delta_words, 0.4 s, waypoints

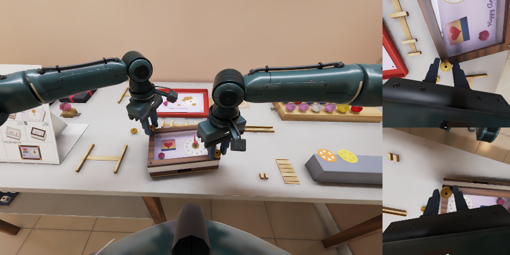R 75 379 289, 0 100 1, -90 1 -43, 30. L -133 381 394, 0 100 0, -39 0 -92, 30. Base. Head 0 44. Camera 457, 0 69 72, 100 0 0

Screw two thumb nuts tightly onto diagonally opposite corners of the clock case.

R ccw 51 tipright 1 L right 0 ccw 51 B500500500
